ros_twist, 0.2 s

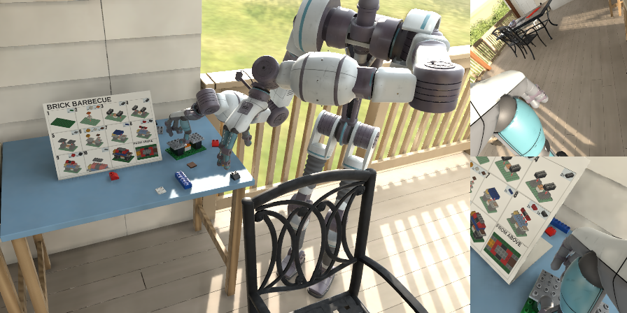R 411 -584 863, 19 -7 -98, -22 -97 3, 31, tips 24 22 137, 24 94 138, 9 54 93. L 682 -127 1127, 0 0 -100, -100 0 0, 119, tips 21 13 152, 30 -130 154, 6 -130 154. Base. Camera 1585 393 1803, -72 -42 -56, -54 84 7

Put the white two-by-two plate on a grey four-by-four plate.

right_twist: {linear: {x: 0.176, y: 0.084, z: 0.001}, angular: {x: -0.04, y: 0.04, z: 1.05}}
right_gripper: {position: 0.028}
right_thumb: {thumb_x: -0.001, thumb_y: 0.011, thumb_z: 0.011}
right_index: {index_x: -0.001, index_y: -0.016, index_z: 0.006}
right_middle: {middle_x: 0.000, middle_y: 0.000, middle_z: -0.009}
left_twist: {linear: {x: 0.000, y: 0.000, z: 0.000}, angular: {x: 0.00, y: 0.00, z: 0.00}}
left_gripper: {position: 0.119}
left_thumb: {thumb_x: 0.000, thumb_y: 0.000, thumb_z: 0.000}
left_index: {index_x: 0.000, index_y: 0.000, index_z: 0.000}
left_middle: {middle_x: 0.000, middle_y: 0.000, middle_z: 0.000}
cmd_vel: {linear: {x: 0.000, y: 0.000}, angular: {z: 0.00}}
